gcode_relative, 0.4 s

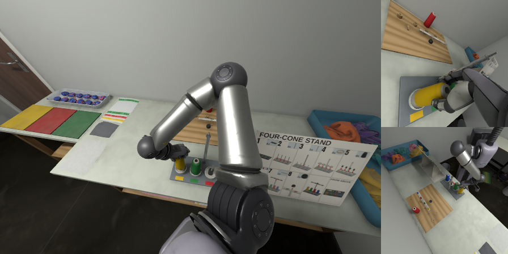R 334 -217 142, 0 0 -100, -26 -97 1, 33, tips 12 15 104, 20 61 105, 6 61 105, -9 36 47. Base. Head -45 49. Camera 106 -57 657, 46 -47 -75, -71 -70 0

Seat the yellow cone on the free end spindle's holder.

G91 G1 X-0.3 Y0.2 Z-12.3 A0.0 B0.0 C0.0 S18.5
M100 (thumb) 1.2 -1.4 0.5
M100 (index) 0.6 1.2 0.5
